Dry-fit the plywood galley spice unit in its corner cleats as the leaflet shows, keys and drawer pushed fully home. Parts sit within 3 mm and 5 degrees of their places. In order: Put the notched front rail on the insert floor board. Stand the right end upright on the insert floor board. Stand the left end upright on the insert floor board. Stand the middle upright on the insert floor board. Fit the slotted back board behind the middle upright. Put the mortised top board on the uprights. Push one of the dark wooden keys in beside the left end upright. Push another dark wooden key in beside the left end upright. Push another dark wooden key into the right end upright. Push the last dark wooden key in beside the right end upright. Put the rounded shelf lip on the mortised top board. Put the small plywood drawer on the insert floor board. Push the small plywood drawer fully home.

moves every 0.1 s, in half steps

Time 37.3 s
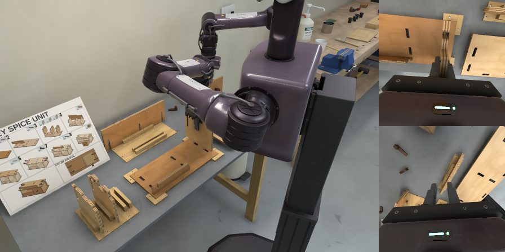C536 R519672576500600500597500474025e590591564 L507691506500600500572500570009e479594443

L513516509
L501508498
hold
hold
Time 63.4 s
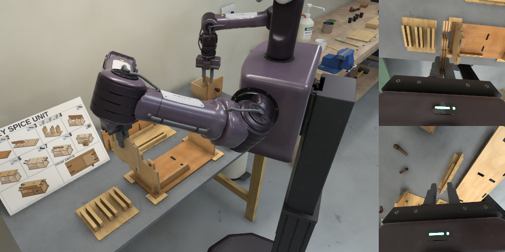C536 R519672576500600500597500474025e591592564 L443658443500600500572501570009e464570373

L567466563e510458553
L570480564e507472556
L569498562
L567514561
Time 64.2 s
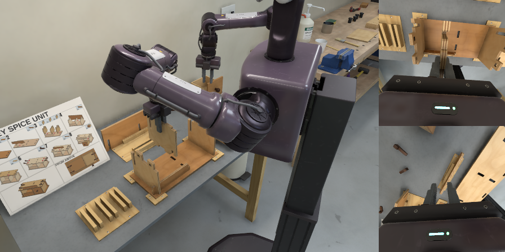C536 R519672576500600500597500474025e591592564 L472667471500600499572500570009e464569400

L558566553
L555564550
L546560540
L534554527
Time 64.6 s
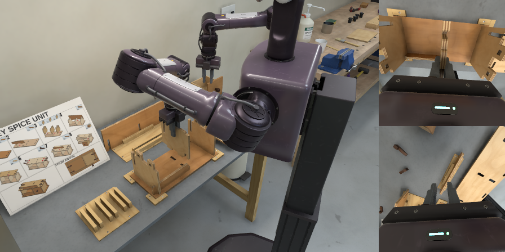C536 R519672576500600500597500474025e591592564 L483681482500600499572500570009e464578416

L518540511
L506524500
L501510496
hold
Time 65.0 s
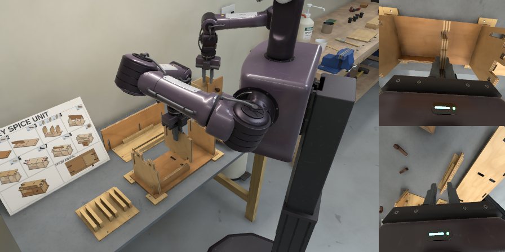C536 R519672576500600500597500474025e591592564 L484686483500600500572500570009e465582420

hold
hold
L501500498
L501504496
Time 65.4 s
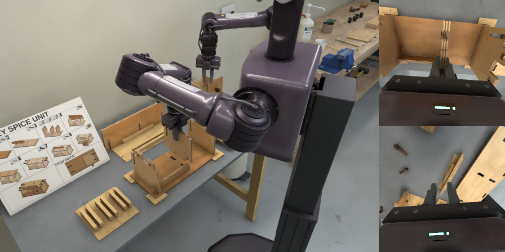C536 R519672576500600500597500474025e591592564 L484686483500600500572500570009e465582420

L501508496
L501510498
L501510498
L501510498
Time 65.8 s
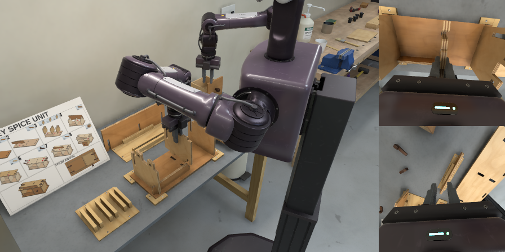C536 R519672576500600500597500474025e591592564 L484689483500600500572500570009e464584420

L501510498
L501510498
L501508498
L501508496
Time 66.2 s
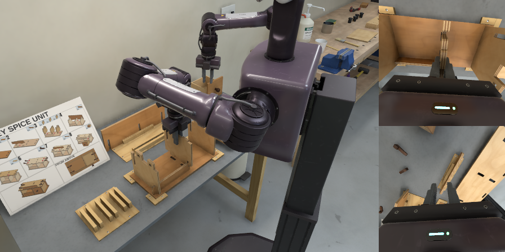C536 R519672576500600500597500474025e591592564 L484692483500600500572500570009e464585421

L501510496
L501510498
L501510498
L501510498
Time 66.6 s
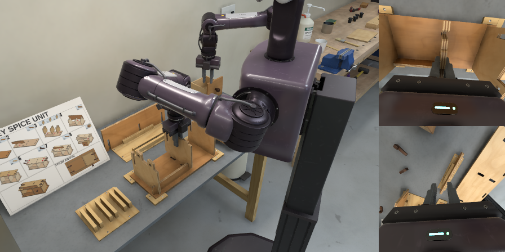C536 R519672576500600500597500474025e591592564 L484694483500600500572500570009e464587422

L501508498
L501508498
L499506496
hold
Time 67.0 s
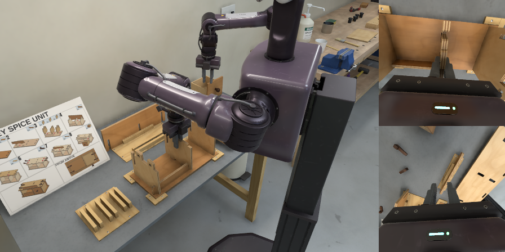C536 R519672576500600500597500474025e591592564 L484696483500600500572500570009e464588422

hold
L498498494
hold
L498498494
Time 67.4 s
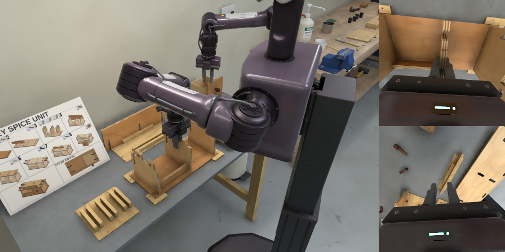C536 R519672576500600500597500474025e591592564 L484696483500600500572500570009e464588422

hold
L501500498
L502500499
L504500501
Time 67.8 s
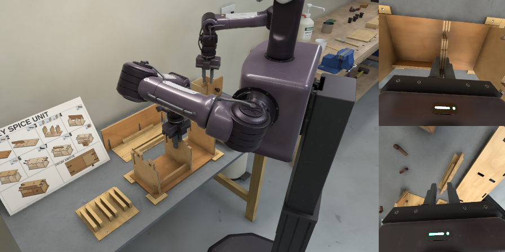C536 R519672576500600500597500474025e591592564 L484697483500600500572500570009e464588422

L505498503
L505498503
hold
L503500497
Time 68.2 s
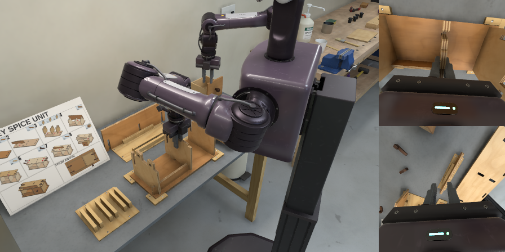C536 R519672576500600500597500474025e591592564 L484697483500600499572501570009e465589423

L503502495
L501502491
L502504493
L501506496
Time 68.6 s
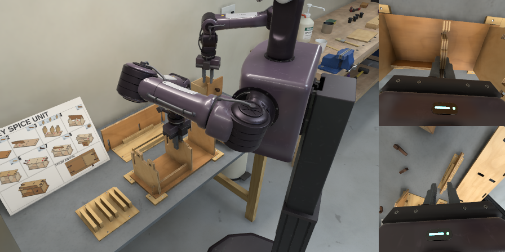C536 R519672576500600500597500474025e591592564 L484697483500600500572500570009e464589422

L501508496
L499510498
L499508498
L501506498
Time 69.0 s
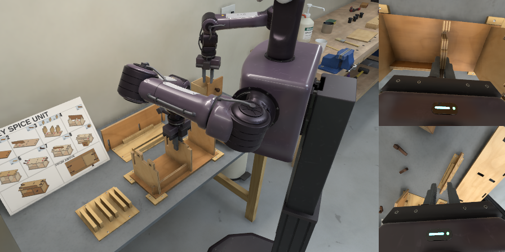C536 R519672576500600500597501474025e591592564 L484699483500600500572500570009e464590423

hold
hold
L499498498
hold
hold
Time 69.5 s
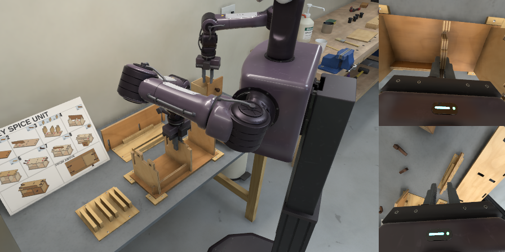C536 R519672576500600500597500474025e590592564 L484699483500600500572500570009e464590423

hold
hold
L501502498500500500515
L503504497
L503506495
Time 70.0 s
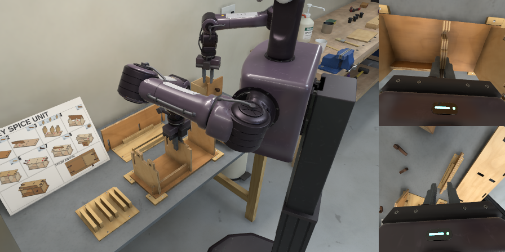C536 R519672576500600500597500474025e591592564 L484699483500600500572500570014e464590423

hold
hold
hold
hold
hold
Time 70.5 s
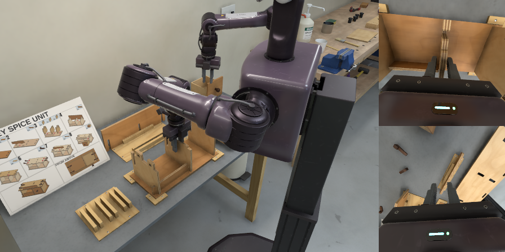C536 R519672576500600500597500474025e591592564 L484700483500600500572500570024e464591423

hold
L499498498
hold
hold
L501498496
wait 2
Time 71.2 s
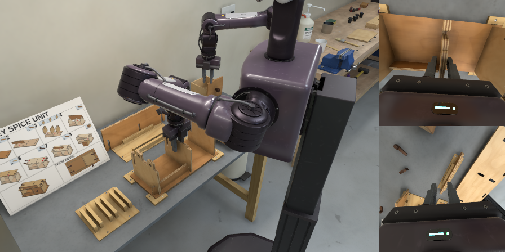C536 R519672576500600500597500474025e591592564 L484700483500600500572500570024e464591422

L501486498
L501470498
L501450498
L503432495
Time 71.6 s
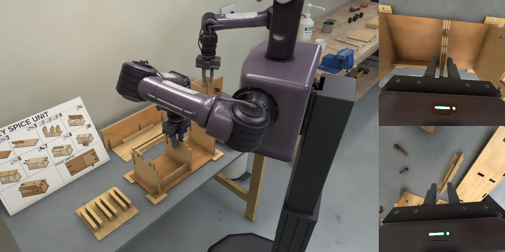C536 R519672576500600500597500474025e591592564 L484695483500600500572500570024e464587421

L501422496
L501426498
L501444498
L501464498
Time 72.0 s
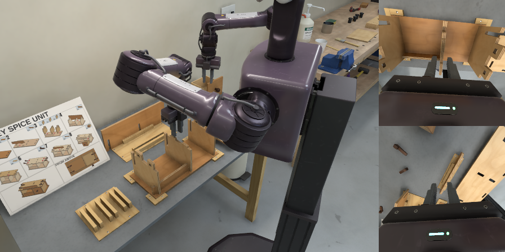C536 R519672576500600500597500474025e591592564 L484678483500600500572500570024e464579417

L501482498
hold
hold
hold
hold
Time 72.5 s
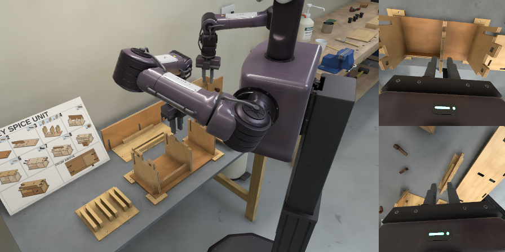C536 R519672576500600500597500474025e590592564 L484676483500600500572500570024e465578417

B500502496
B500506489
B501510480
B501513472
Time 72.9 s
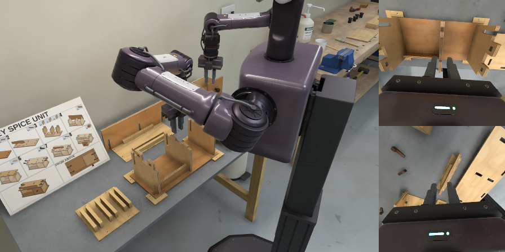C536 R523672576500600500596500471025e594592562 L485676484500600500574500567024e463578418

B501517465
B502521458
B503524451
B503526445
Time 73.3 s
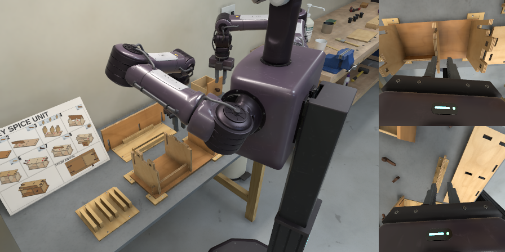C536 R536672573500600500591500459025e605592550 L487676487500600500582500557024e457578424

B503529439
B504532435
B504534430
B504535426
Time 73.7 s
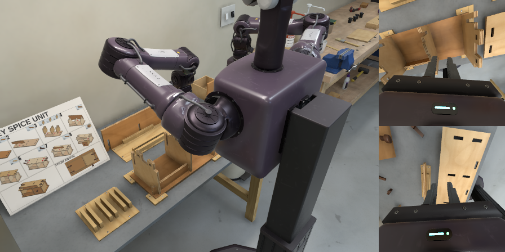C536 R557672566500600500581500441025e620592529 L492676491500600500592500540024e450578436

B505537423
B505538421
B505538420
B505539420
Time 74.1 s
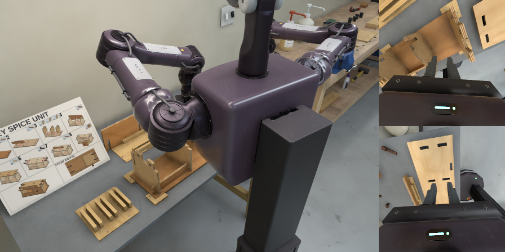C536 R578672553500600500566500425025e632592500 L497676494500600500598500519024e445578451

B505539420
B505538421
B505537423
B504535426
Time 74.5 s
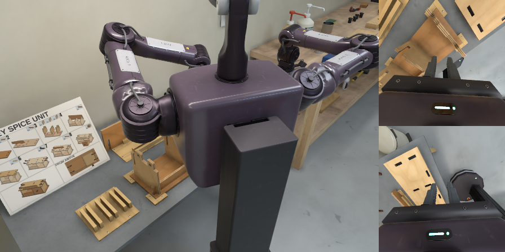C536 R599672531500600500543501410025e637592469 L505676496500600500600500491024e443578468

B504534430
B504532434
B504529439
B503527444
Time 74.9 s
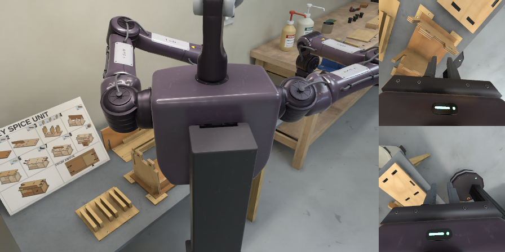C536 R610672511500600500524500403025e635592443 L512676497500600500596500471024e445578482

B502524450
B502521457
B501517464
B501513472
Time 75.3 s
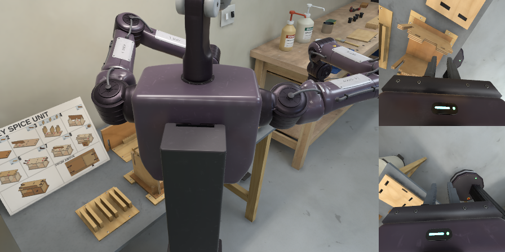C536 R616672497500600500510500400025e630592425 L516676496500600500591500458024e448578490

B501510480
B501507487
hold
hold
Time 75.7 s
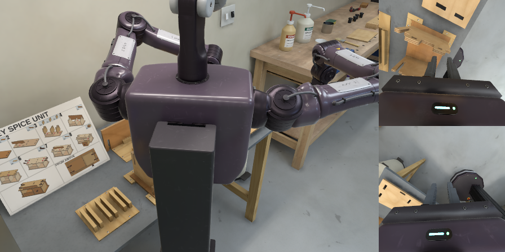C536 R617672492500600500506500400025e628592420 L517676496500600500589500454024e449578493

hold
hold
hold
hold
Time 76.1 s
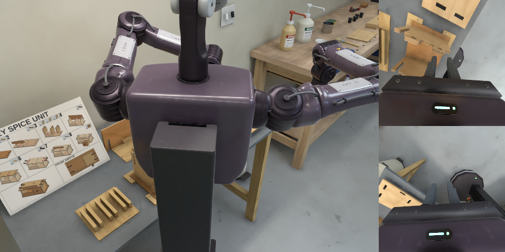C536 R617672492500600500506500400025e629592420 L517676496500600500589500454024e448578493

L484500503500502500512
L467500510
L444502521500506500500
L422504532500508500500
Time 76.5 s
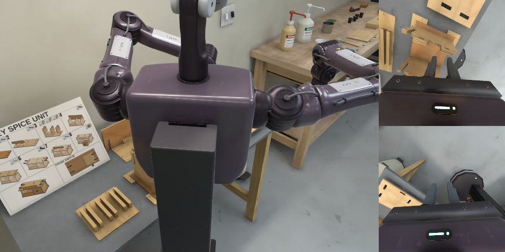C536 R617672492500600500506500400025e629592421 L511676499500600500588500452024e442577493

L409506536500510500500
L405506538500510500500
L407504537500510500500e428494484
L407504537500510500500e433496481
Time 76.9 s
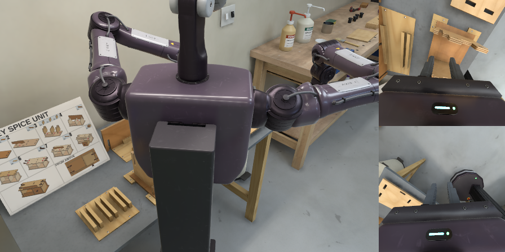C536 R617672492500600500506500400025e629592420 L490678507500600500584500445036e425576490

L405506538502510499500e434496476
L405506538502510499500
L405504538500510500500
L405506538500510500500e443524478
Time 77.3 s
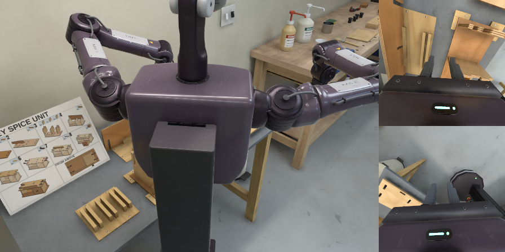C536 R617672492500600500506500400025e629592420 L469679516501600500579500439036e410576484

L405506539500510500500e447526478
L405506538500510500500e458516477
L405504538501510502500e460522479
L407506537501508502500e465526481
